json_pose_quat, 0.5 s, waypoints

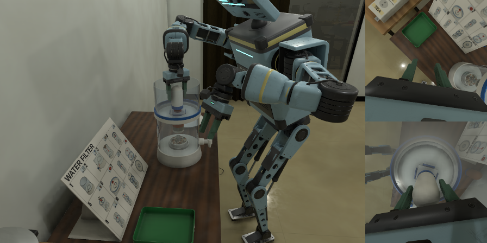R 477 10 323, 0 0 -100, 98 21 0, 65. L 454 353 313, 40 9 -91, 23 -97 0, 44. Base. Camera 720 1090 761, -21 -86 -46, -97 25 -3
{"right": {"position": [0.477, 0.010, 0.323], "rotation": [0.003, 0.627, 0.779, 0.000], "gripper": 0.065}, "left": {"position": [0.454, 0.353, 0.313], "rotation": [0.022, -0.972, -0.111, -0.206], "gripper": 0.044}, "base": [0.000, 0.000, 0.000]}

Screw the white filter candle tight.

{"right": {"position": [0.477, 0.011, 0.323], "rotation": [0.001, 0.211, 0.978, -0.001]}, "left": {"position": [0.454, 0.354, 0.314]}, "base": [0.000, -0.001, 0.000]}
